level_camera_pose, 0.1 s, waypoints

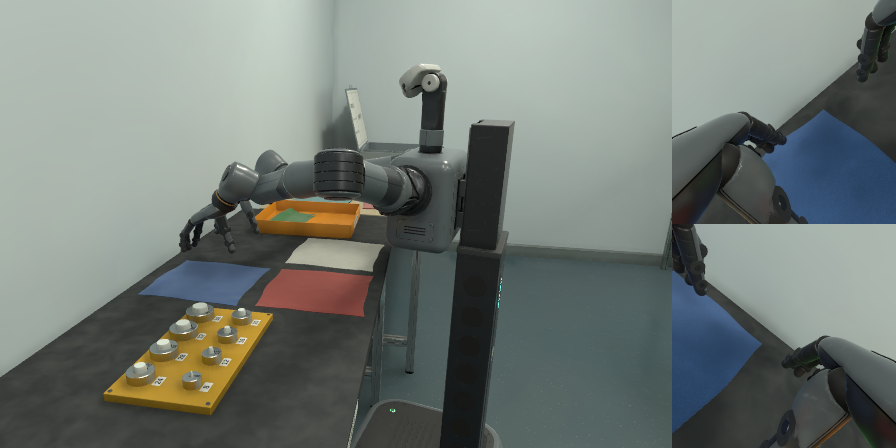R -289 437 1426, 1 100 -6, -99 1 11, 96, tips 17 -13 122, 29 105 124, 6 107 125, -18 107 121. L -322 427 1237, 1 100 6, 95 1 -30, 96, tips 17 13 122, 29 -104 124, 6 -107 125, -18 -107 121. Base. Camera 523, 0 28 96, 100 -2 0
R428609606501600494401501511096t500500500i500500500m500500500r500500500 L420607559501600506595501470096t500500500i500500500m500500500r500500500 B500500500

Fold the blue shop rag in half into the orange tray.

R421612588500600494401501510096i500501500 L413609542500600504594501465096i501498500
